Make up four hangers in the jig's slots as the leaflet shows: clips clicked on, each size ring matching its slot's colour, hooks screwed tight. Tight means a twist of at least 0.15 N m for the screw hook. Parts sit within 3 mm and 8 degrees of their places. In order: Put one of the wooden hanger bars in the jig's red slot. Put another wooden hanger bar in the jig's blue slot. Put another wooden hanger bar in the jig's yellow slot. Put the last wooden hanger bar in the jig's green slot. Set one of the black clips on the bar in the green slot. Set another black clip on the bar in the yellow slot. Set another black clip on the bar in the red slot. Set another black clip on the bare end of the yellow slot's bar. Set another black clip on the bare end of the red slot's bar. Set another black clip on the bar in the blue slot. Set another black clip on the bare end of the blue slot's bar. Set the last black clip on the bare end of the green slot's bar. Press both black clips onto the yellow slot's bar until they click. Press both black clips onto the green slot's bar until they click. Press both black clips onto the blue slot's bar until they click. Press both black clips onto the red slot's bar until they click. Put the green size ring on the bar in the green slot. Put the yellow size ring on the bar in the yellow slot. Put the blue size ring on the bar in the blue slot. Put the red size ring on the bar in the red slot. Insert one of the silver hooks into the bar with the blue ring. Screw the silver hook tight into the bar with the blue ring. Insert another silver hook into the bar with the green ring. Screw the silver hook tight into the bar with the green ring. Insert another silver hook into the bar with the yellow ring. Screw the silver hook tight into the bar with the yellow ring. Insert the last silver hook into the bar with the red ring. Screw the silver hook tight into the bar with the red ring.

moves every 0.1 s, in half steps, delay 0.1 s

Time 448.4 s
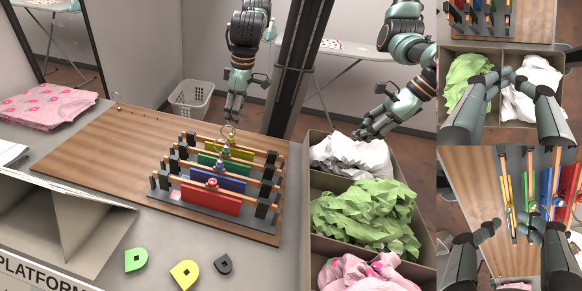C540 R518590394501600500462501407027t500478645i512522646m488521646e535537472 L601588373460591512529501596000t500506644i512497646m488497646e645542443

R487450511500516500500
R473470518500530500500
R458494527502546498500
R445516539502560498500
R432536552502576498500
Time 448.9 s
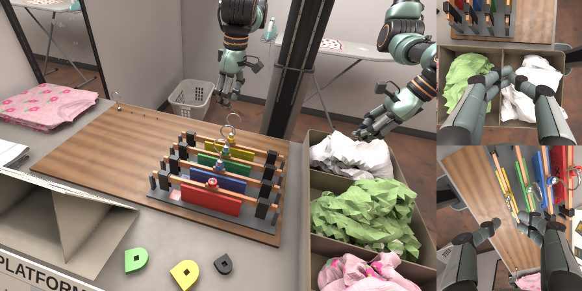C540 R512582398501600500438501421027t500477645i512522646m488521646e531538474 L601588373460591512529501596000t500506644i512497646m488497646e645542443

R424546558502586498500
R421546563502590498500
R425542564502588498500
R425538568502590500500
R427532570502590502500
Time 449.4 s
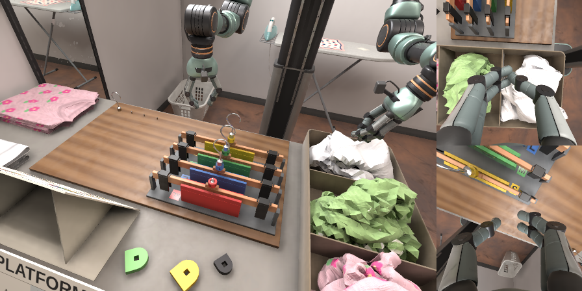C540 R489595416504600500400504499027t500477645i512522646m488521646e514546491 L601588373460591512529501596000t500506644i512497646m488497646e645542443

R428528572502592502500
R432522572502590502500
R432516574502592502500
R438510571500590502500
R440506573500592502500
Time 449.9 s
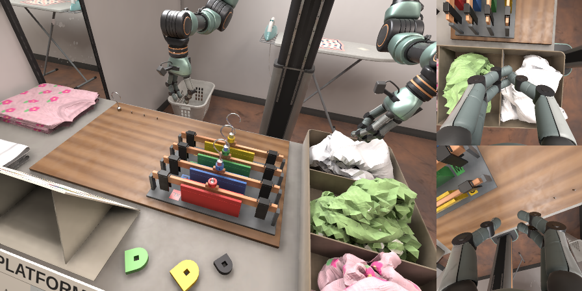C540 R471601433502600500428502569027t500477645i512522646m488521646e502547505 L601588373460591512529501596000t500506644i512497646m488497646e645542443

R446502571502586502500
R451500562502578502500
R462506549500564502500
R473518536500550502500
R484526525502532500500
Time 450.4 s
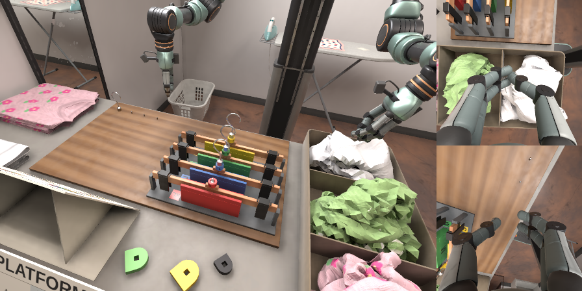C540 R457604450500600500495500600027t500477645i512522646m488521646e490542523 L601588373460591512529501596000t500506644i512497646m488497646e645542443

R495526512502514500500
R500518504
R504508502
hold
hold
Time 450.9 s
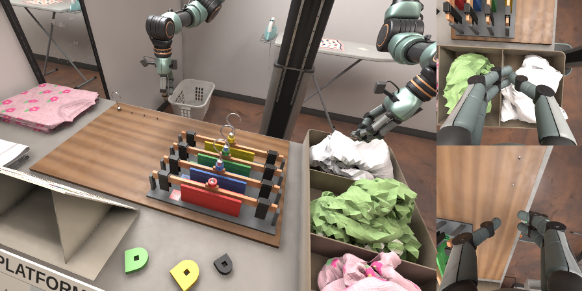C540 R456608451500600501502499600027t500477645i512522646m488521646e491543523 L601588373460591512529501596000t500506644i512497646m488497646e645542443

hold
B500497500
B500489500
B500476500
B500463500
B500452500
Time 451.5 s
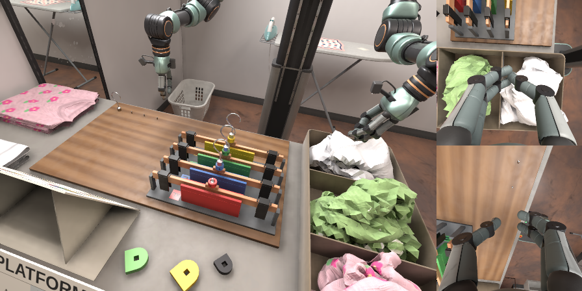C540 R453608452500600501501499600027t500477645i512522646m488521646e486543525 L598589374459590512529500596000t500506644i512497646m488497646e640542445

R489504507498502498500 B500444500
B500439500
R500498502500500500500 B500438501
B500440501
B500446500
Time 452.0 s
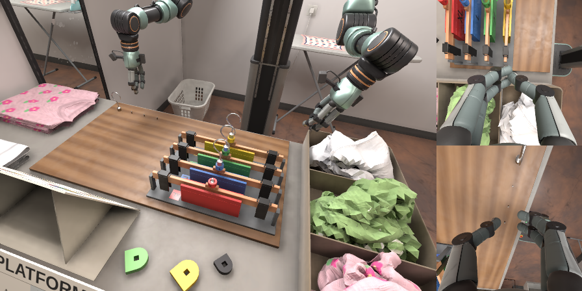C540 R422608462500600500502500600027t500477645i512522646m488521646e457543534 L567588383460591512529501596000t500506644i512497646m488497646e611542454

B500452500
B500461500
R504496502 B500473500
B500486500
hold
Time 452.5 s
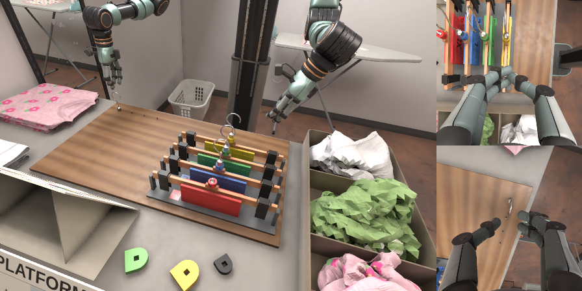C540 R399609469501600500502500600027t500477645i512522646m488521646e434543540 L544588390460591511529501596000t500506644i512497646m488497646e588542460

hold
hold
hold
hold
hold
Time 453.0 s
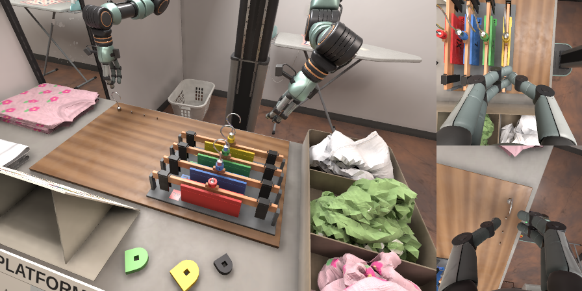C540 R400608468500600500502500600027t500477645i512522646m488521646e433543540 L545588390459591512529501596000t500506644i512497646m488497646e587542461

hold
hold
hold
R504508500
R500522500 L502498502
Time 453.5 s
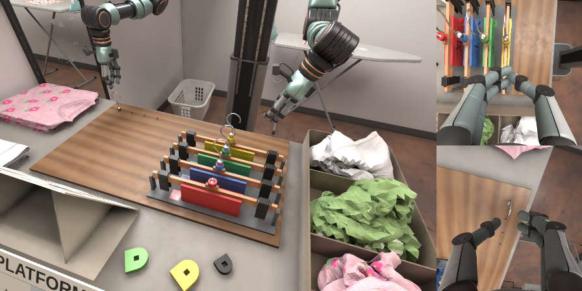C540 R399608469500600500502500600027t500477645i512522646m488521646e433543540 L544588390460591512529501596000t500506644i512497646m488497646e587542461

R500524502
R500518502
R502510502
hold
hold
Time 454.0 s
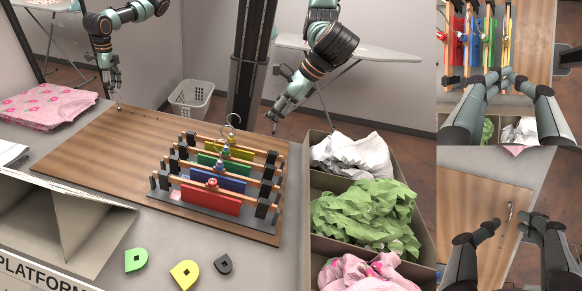C540 R399614468500600500502500600027t500477645i512522646m488521646e435544539 L544588390460591512529501596000t500506644i512497646m488497646e587542461

R502498502
R500500502
R498512502498500502500
R496528502
R498548502
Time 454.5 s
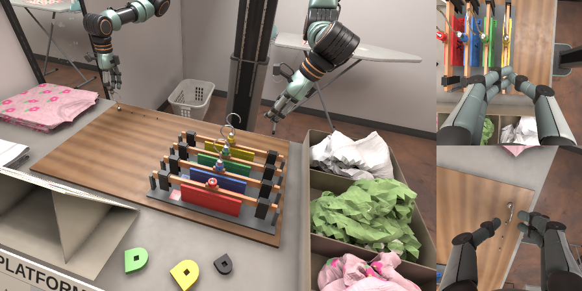C540 R398616468499600500502500600027t500477645i512522646m488521646e436545538 L544588390460591512529501596000t500506644i512497646m488497646e587542461

R500564500
R502568500
R502560502
R500544502
R502532502t500503500i500496500m500496500
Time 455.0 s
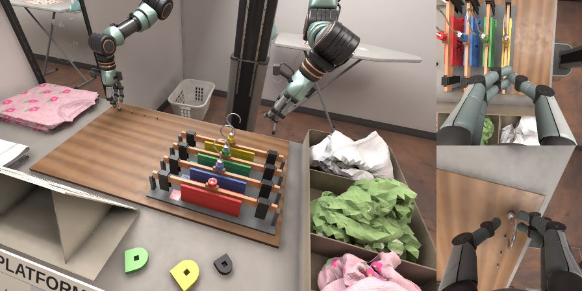C540 R398631468500600500502500600027t500477645i512522646m488521646e439546531 L544588390460591512529501596000t500506644i512497646m488497646e587542461

R502520502t500504500
R502512502i500496500m500495500
R502504502t500504500i500496500m500495500
R502500502t500504500i500496500m500495500
Rt500504500i500496500m500495500
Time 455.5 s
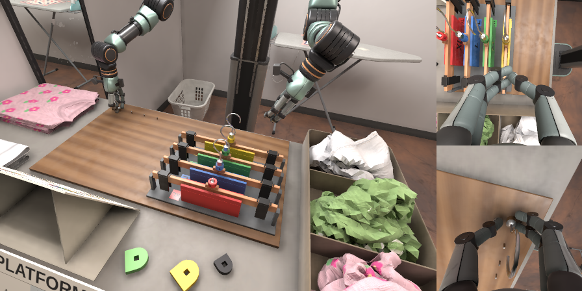C540 R398638468499600500502500600017t500482645i512517646m488516646e441546528 L544588390460591512529501596000t500506644i512497646m488497646e587542461

Rt500504500i500496500m500495500
Rt500504500i500496500m500499500
Rt500504500i500496500m500501499
Rt500501500i500499500m500497499
Rt500504498i500497499m500493498
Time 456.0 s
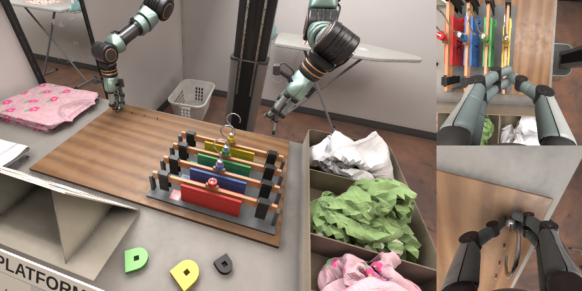C540 R398638468499600500502500600009t500487645i512512646m488514647e441546528 L544588390460591512529501596000t500506644i512497646m488497646e587542461

Rt500504498m500492498
R502498500t500506498i500496499m500492498
Rt500506498i500496499m500492498
Rt500507497i500495498m500491497
Rt500508496i500495497m500490496
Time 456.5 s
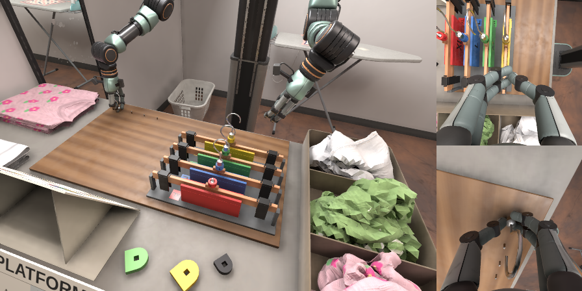C540 R398638468499600500502500600006t500488645i512510646m488512647e441546528 L544588391460591512529501596000t500506644i512497646m488497646e587542461

hold
R500492500i500495498m500489496
R500480500t500510496i500494498m500488496
R504466500498492502500t500512495i500492497m500486494
R508454495500478502500
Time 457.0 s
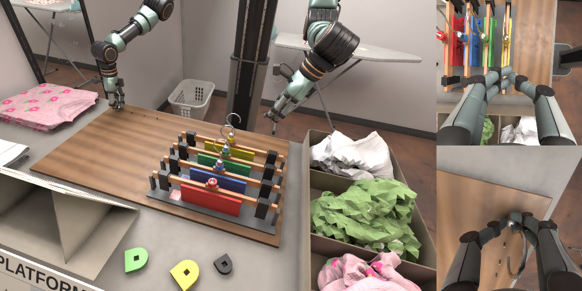C540 R398636468499600500502500600005t500489644i512509645m488512647e440546529 L544588390460591512529500596000t500506644i512497646m488497646e587542461

R513456491502458500500
R519466482500438498500
R526476478500420498500
R528482474502410500500
R530484472502406500500
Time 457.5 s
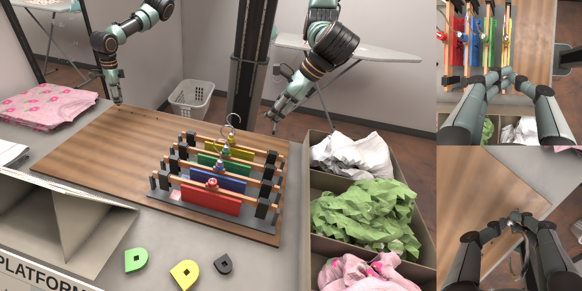C540 R402627464500600499457501590004t500489644i512509645m488512647e441547531 L544588390460591512529501596000t500506644i512497646m488497646e587542461

R530486474500408498500
R528484476500408498500
R528484474500406498500
R528482472500404500500
R530484474500406500500
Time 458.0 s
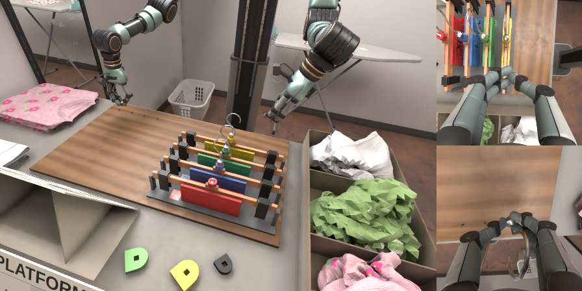C540 R409623456501600500403501524004t500489644i512509645m488512647e445548526 L544588390460591512529501596000t500506644i512497646m488497646e587542461

R528482476500406498500
R528482474498406498500
R528480476498406500500
R528480476500408500500
R526478476500406500500
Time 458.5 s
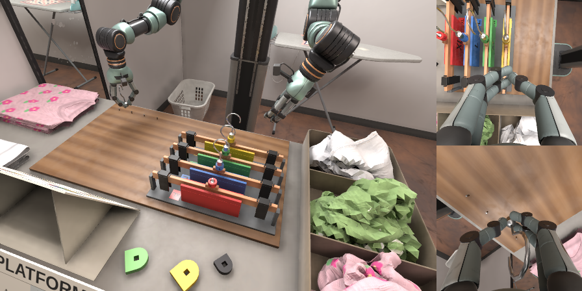C540 R417619449501600500421501439004t500489644i512509645m488512647e449548521 L544588390460591512529500596000t500506644i512497646m488497646e587542461

R528478476498406498500
R528478476498404498500t500511495i500494497
R528478478500406500500
R526476476498408500500
R526476478498408500500
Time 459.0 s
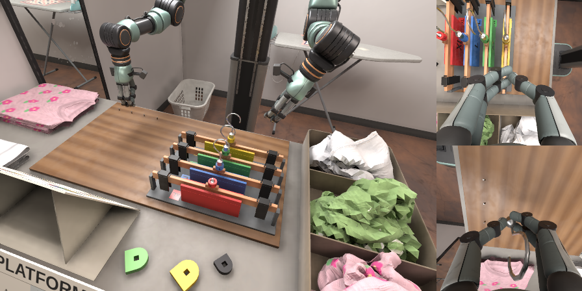C540 R425613441501600501507500400004t500489644i512509645m488512647e455548514 L544588390460591512529501596000t500506644i512497646m488497646e587542461

R526476478500408500500
R526474478500406500500
R526474480498406500500
R526474480498406500500
R526474480500406500500
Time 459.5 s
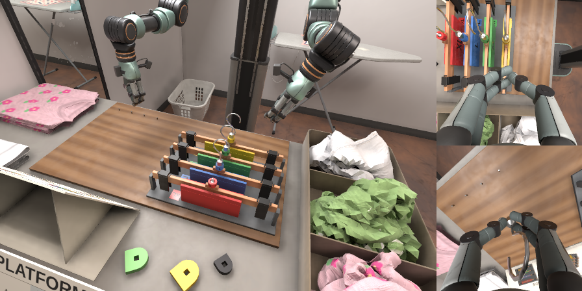C540 R431607435501600500576499435004t500489644i512509645m488512647e458548510 L544588390460591512529501596000t500506644i512497646m488497646e587542461

R526472480500406500500
R526472480500406500500
R524470480498406500500
R527470482498408500500i500494498m500485494
R525472484500410500500
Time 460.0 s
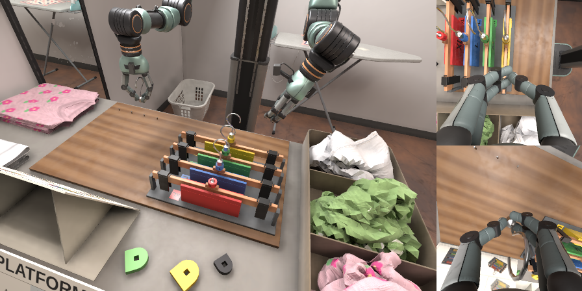C540 R438600429501600500598499518004t500489644i512509645m488512647e463546505 L544588390460591512529501596000t500506644i512497646m488497646e587542461

R523476486500422502500
R517480489500438502500
R513484493500452500500
R508486495500464500500
R506490500500478500500
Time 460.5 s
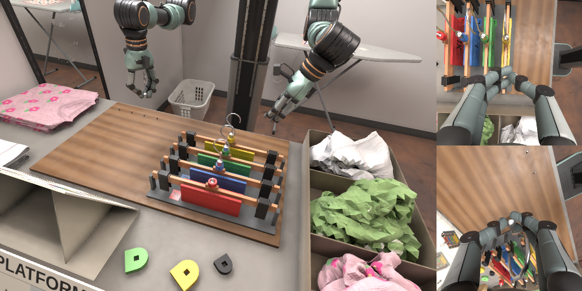C540 R443595425500600500566500575004t500489644i512509645m488511647e467545501 L544588390460591512529501596000t500506644i512497646m488497646e587542461

hold
hold
hold
B502499503
B508498513
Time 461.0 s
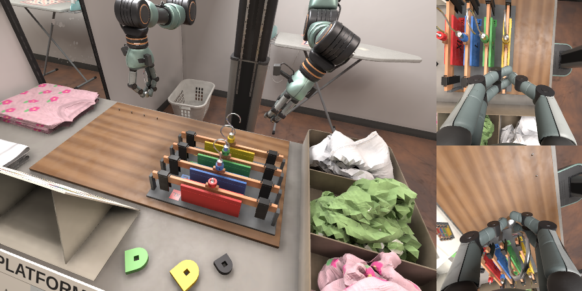C540 R444594424499600500558500581004t500489644i512509645m488511647e467544500 L544588390460591512529501596000t500506644i512497646m488497646e587542461

B516496528
B525494542
R500502494500500500500 B533493554
B538492562
B541491568
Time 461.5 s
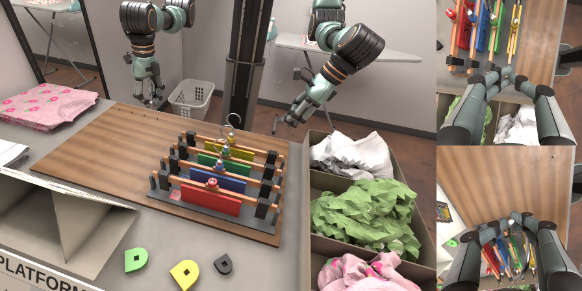C540 R454593404500600500548500588004t500489644i512509645m488511647e468544482 L557588383459591506517501599000t500506644i512497646m488497646e592541457

B542491571
B542492572
B540492567
B537493562
B531494552
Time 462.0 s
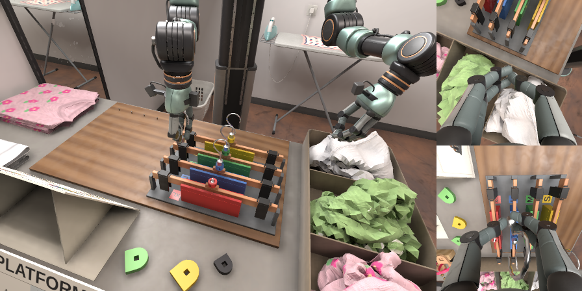C540 R484594364500600500523500597004t500489644i512509645m488511647e477544444 L590588371458591495490501600000t500506644i512497646m488497646e603542453

B524495541
B516496528
B507498512
Rt500510496i500495499
hold
